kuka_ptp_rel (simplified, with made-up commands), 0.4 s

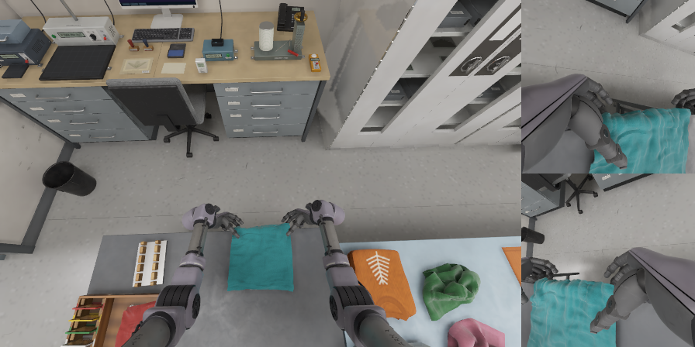R joints 7 1 65 41 -75 23, 376 -121 815, -47 77 -43, 68 1 -73, 63, tips 11 -9 123, 24 80 125, 5 57 125, -11 40 66, -27 38 59. L joints 10 -2 58 38 -71 24, 378 90 795, -46 -79 -41, -65 -2 76, 71, tips 10 18 120, 24 -80 125, 5 -57 125, -11 -40 66, -27 -38 60. Torso joints 641. Base. Camera 220 -2 1732, 41 -1 -91, -3 -100 0

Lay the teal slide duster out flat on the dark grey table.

R: PTP_REL {A1 0.18, A2 -0.01, A3 -0.16, A4 0.00, A5 0.02, A6 -0.02}
R: GRIP(62.5)
L: PTP_REL {A1 -2.85, A2 0.14, A3 6.57, A4 0.37, A5 -0.78, A6 1.03}
L: GRIP(71.7)
